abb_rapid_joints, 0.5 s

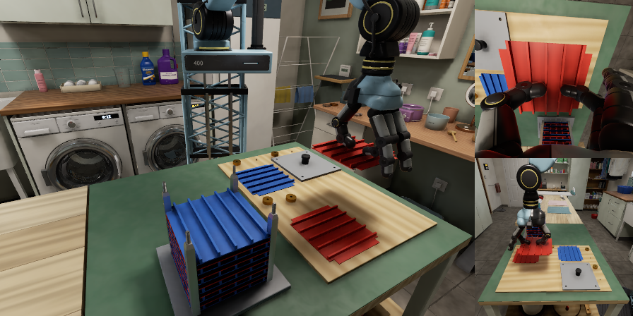R joints -28 46 2 95 -3 38 8, 687 352 167, 1 1 -100, 92 40 2, 24, tips 0 -25 158, 30 97 176, 0 22 160, -30 95 176. Torso joints 702. Base. Camera 1213 17 413, -89 7 -44, 7 100 1
MoveAbsJ [-27.6,46.4,2.4,94.7,-2.9,38.1,8.1], vmax, fine, tool0;
g_MoveTo 23.8;
Set_thumb [0.0,-25.3,158.1];
Set_index [30.3,97.3,175.8];
Set_middle [0.0,21.8,160.3];
Set_ring [-30.3,94.8,176.4];
Set_torso [702.5];
Set_base [0.0,0.0,0.0];

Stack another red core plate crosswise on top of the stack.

MoveAbsJ [-16.5,43.3,3.3,91.4,-2.9,45.2,-2.4], vmax, fine, tool0;
g_MoveTo 9.0;
Set_thumb [0.0,-19.5,155.1];
Set_index [30.3,96.8,176.1];
Set_middle [0.0,14.0,157.0];
Set_ring [-30.3,94.3,176.6];
Set_base [-0.1,0.0,0.0];
